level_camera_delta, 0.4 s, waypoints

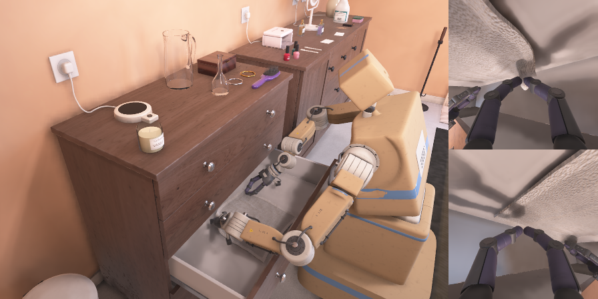R 116 980 1143, -71 70 -6, 10 1 -100, 0, tips 0 -9 146, 0 8 146. L -13 979 965, -21 63 74, -96 0 -27, 2, tips 0 9 147, 0 -9 149. Camera 1020, 0 55 84, 100 -1 0

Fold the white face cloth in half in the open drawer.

R492506516500499501540t500480500i500520500 L501500500500500500498t500488495i500517492
